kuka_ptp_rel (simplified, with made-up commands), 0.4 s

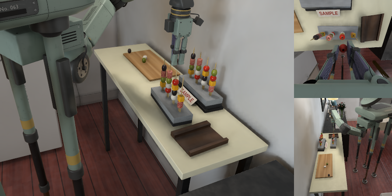R joints -22 116 63 113 55 102 -70, 492 -257 236, 0 1 -100, -52 -86 -1, 23. Torso joints 597. Base. Camera -249 -710 598, 67 52 -53, 63 -78 4

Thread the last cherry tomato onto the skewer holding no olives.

PTP_REL {A1 5.79, A2 1.35, A3 1.61, A4 -1.64, A5 -0.13, A6 -1.00, A7 -3.77}
GRIP(22.4)
